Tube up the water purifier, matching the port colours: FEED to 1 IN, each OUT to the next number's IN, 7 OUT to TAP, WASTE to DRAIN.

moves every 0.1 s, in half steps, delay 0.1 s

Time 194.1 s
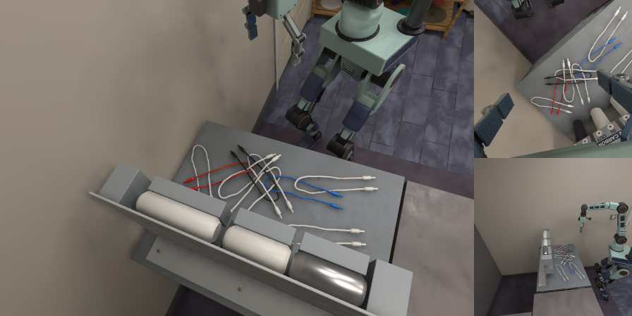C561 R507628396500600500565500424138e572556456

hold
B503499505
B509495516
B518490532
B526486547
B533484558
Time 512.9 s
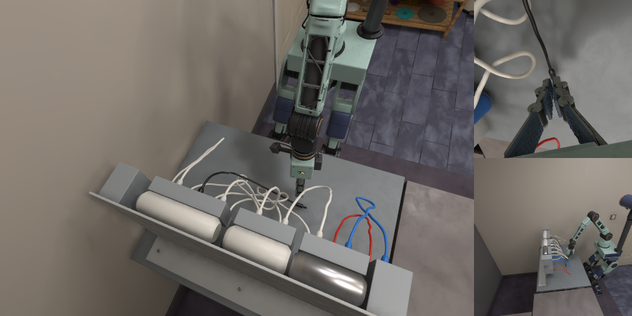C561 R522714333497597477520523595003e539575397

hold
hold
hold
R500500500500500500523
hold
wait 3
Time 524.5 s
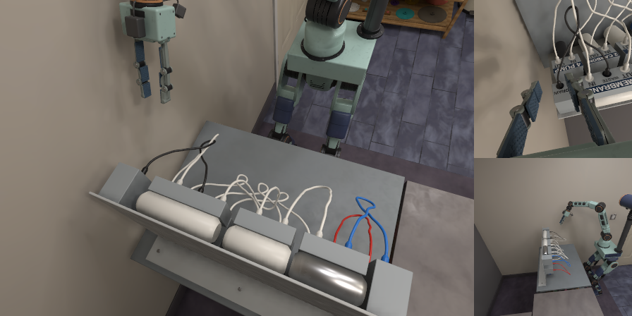C561 R436621366480588456591500458045e531559431

hold
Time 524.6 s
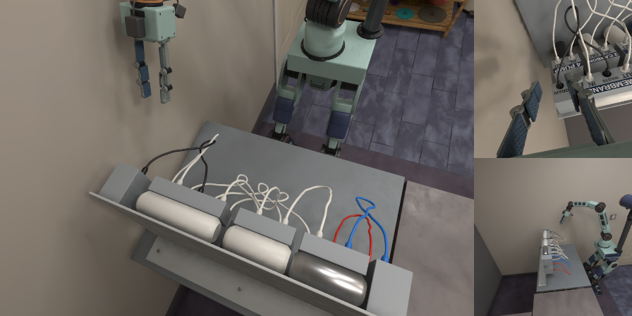C561 R436621366480588456591500458045e531559431

done
